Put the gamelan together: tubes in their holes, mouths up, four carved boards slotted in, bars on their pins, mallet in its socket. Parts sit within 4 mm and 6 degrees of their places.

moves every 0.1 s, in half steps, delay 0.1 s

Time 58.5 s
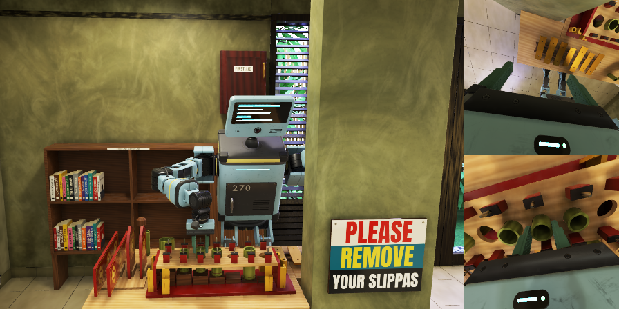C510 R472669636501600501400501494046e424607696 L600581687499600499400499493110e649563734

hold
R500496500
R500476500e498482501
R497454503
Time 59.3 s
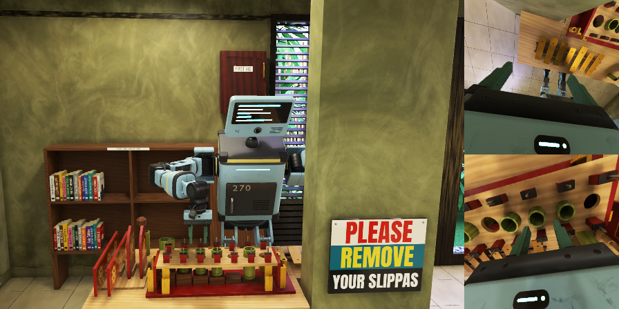C510 R467655641501600500400501494046e415600702 L600581687499600499400499493110e649563734

R418496572502500499500
R417500573
R417502573
R417506573
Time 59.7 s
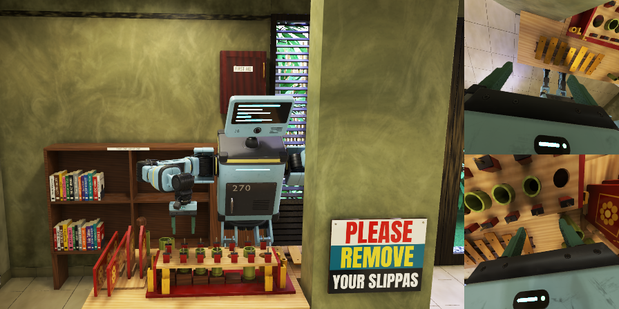C510 R447654659501600500400501494074e398601719 L600581687499600499400499493110e649563734

R418514572
R423524568
R448536548
R473542523
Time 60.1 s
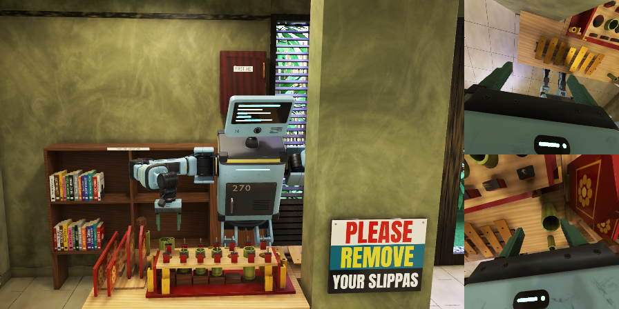C510 R432657672501600500400501494074e388604736 L600581687499600499400499493110e649563734

R488528509
R496510501
hold
hold
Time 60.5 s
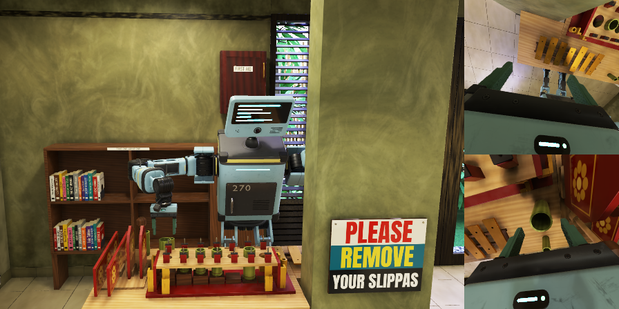C510 R430662674501600500400501494074e387605738 L600581686499600499400499493110e649563734

R502520499e502496495
R502540499
R502548499
R500546500
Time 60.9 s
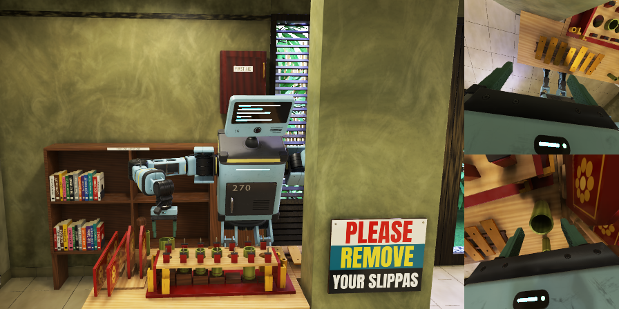C510 R430669674501600501400501494074e388605737 L600581687499600499400499493110e649563734

R500528500
hold
hold
R500500500500500500466
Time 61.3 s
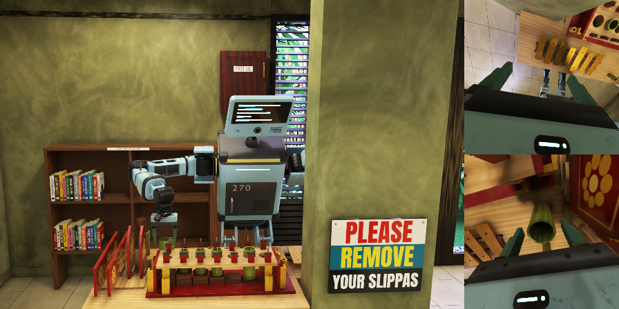C510 R430673674501600501400501494074e388606737 L600581687499600499400499493110e649563734

R500500500
hold
hold
hold
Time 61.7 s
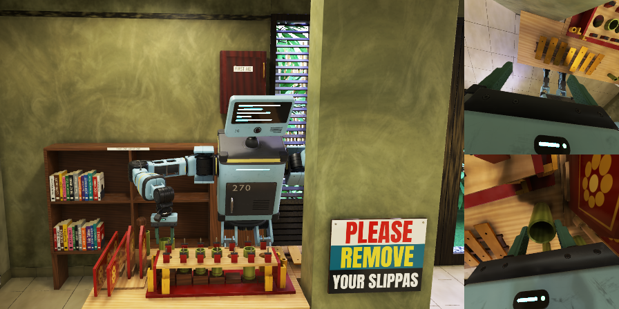C510 R430673674501600501400501494051e388606737 L600581687499600499400499493110e649563734

hold
R500476500
R500448500
R502420499
R506404500
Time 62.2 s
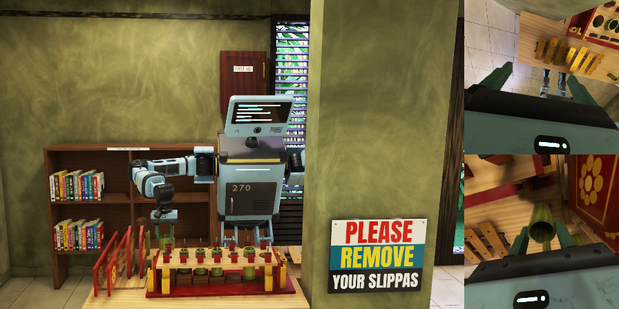C510 R431663674501600500400501494051e388604737 L600581687499600499400499493110e649563734

R533406502500504500500
R564420505500508500500
R588440505500510500500e526474449
R597456501500512500500e535472440
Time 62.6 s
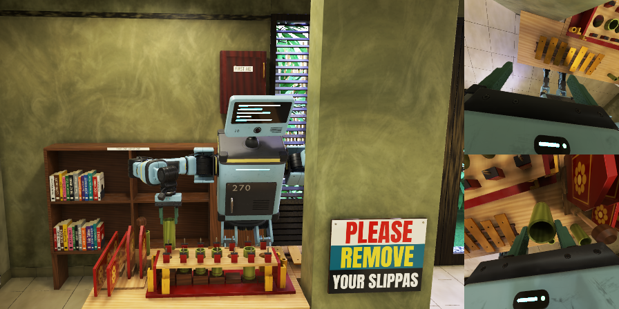C510 R440647674501600500400501498051e391599731 L600581687499600499400499493110e649563734

R603466499500514500500e540476436
R604470497500514500500e550476429
R606468491500514500500
R605466488499514498500
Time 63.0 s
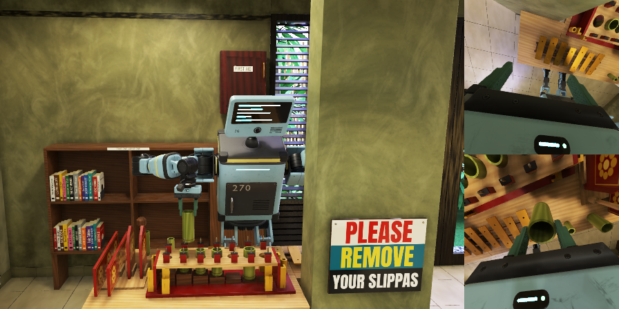C510 R461639674500600500400500508051e401594716 L600581687499600499400499493110e649563734

R603466484499512498500
R601468478499514498500e575472439
R601468474500514500500e583466442
R598468471500514500500
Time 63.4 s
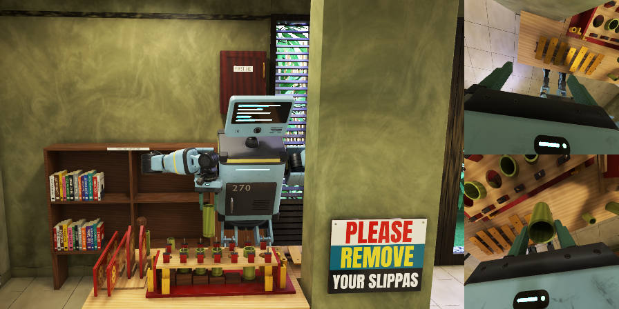C510 R484632670500600500402500518051e418588702 L600581687499600499400499493110e649563734

R597468467500512500500
R595468463499514498500
R595468457499514498500
R592466454500514500500
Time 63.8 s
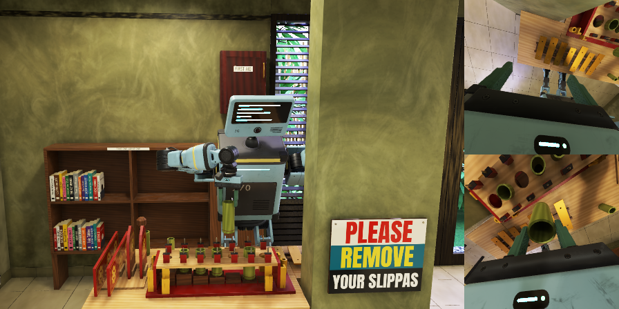C510 R505625662500600501404500528051e438583693 L600581687499600499400499493110e649563734

R588468451498512501500
R587468447497512499500
R581474448499512498500
R575478445500512500500
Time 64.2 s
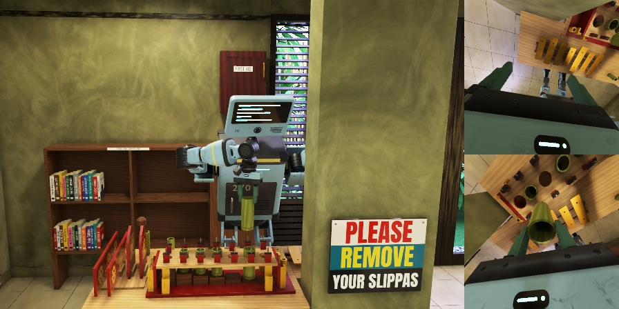C510 R524618651501600501407500537051e462580689 L600581687499600499400499493110e649563734

R566506449498510501500
R554542456498508501500
R532578471498506501500
R509598486
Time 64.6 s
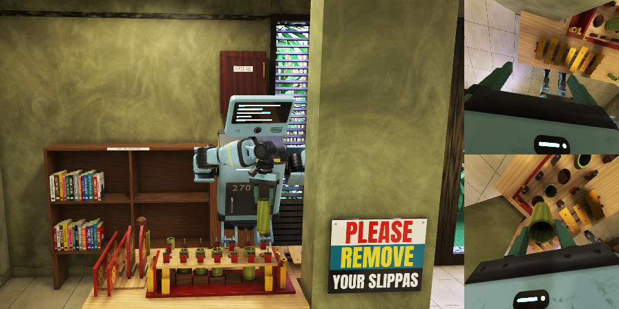C510 R538625641500600501410500544051e480584689 L600581687499600499400499493110e649563734

R499592496
R496572500
R498542501e492516495
Re496502500
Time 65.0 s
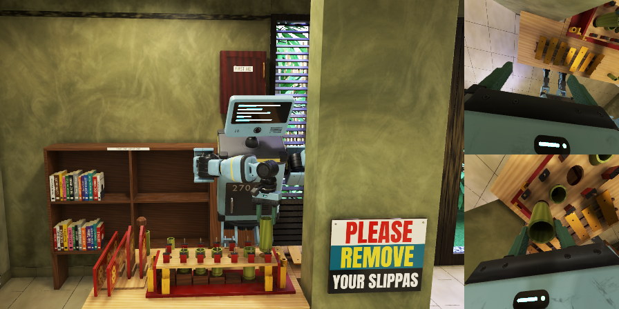C510 R538641641500600501410500545051e477591687 L600581686499600499400499493110e649563734

hold
hold
hold
hold
